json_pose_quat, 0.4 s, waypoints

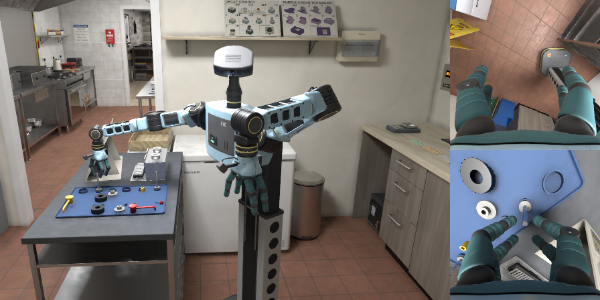R 456 -623 98, 1 0 -100, 39 -92 0, 24, tips 19 -20 131, 19 20 131, -19 20 131, -19 -20 131. L 345 478 367, 0 0 -100, 0 -100 0, 112, tips 19 66 131, 19 -66 131, -19 -66 131, -19 66 131. Base. Camera 916 1228 820, -53 -79 -31, -83 55 1
{"right": {"position": [0.456, -0.623, 0.098], "rotation": [0.000, 0.980, 0.198, 0.005], "gripper": 0.024, "thumb": [0.019, -0.020, 0.131], "index": [0.019, 0.020, 0.131], "middle": [-0.019, 0.020, 0.131], "ring": [-0.019, -0.020, 0.131]}, "left": {"position": [0.345, 0.478, 0.367], "rotation": [0.000, 1.000, 0.000, -0.001], "gripper": 0.112, "thumb": [0.019, 0.066, 0.131], "index": [0.019, -0.066, 0.131], "middle": [-0.019, -0.066, 0.131], "ring": [-0.019, 0.066, 0.131]}, "base": [0.000, 0.000, 0.000]}

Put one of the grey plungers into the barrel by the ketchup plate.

{"right": {"gripper": 0.010, "thumb": [0.019, -0.013, 0.131], "index": [0.019, 0.011, 0.131], "middle": [-0.019, 0.014, 0.131], "ring": [-0.019, -0.012, 0.131]}, "left": {"rotation": [0.001, 1.000, 0.000, -0.001]}}
